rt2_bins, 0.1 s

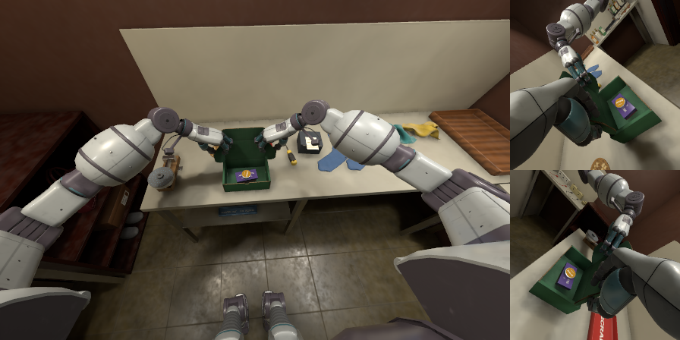R 623 -112 174, 23 14 -96, 1 99 14, 28, tips 21 34 152, 30 81 154, 6 85 154. L 624 106 177, 24 -14 -96, 0 99 -15, 20, tips 21 -40 152, 30 -76 153, 6 -84 153. Base. Camera 109 -6 733, 58 -5 -81, -9 -100 0

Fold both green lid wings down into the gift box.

0 126 129 128 130 126 120 233 128 128 128 128 128 128 128 128 128 126 127 128 126 126 136 205 128 130 129 128 127 129 128 128 128 128 128 128
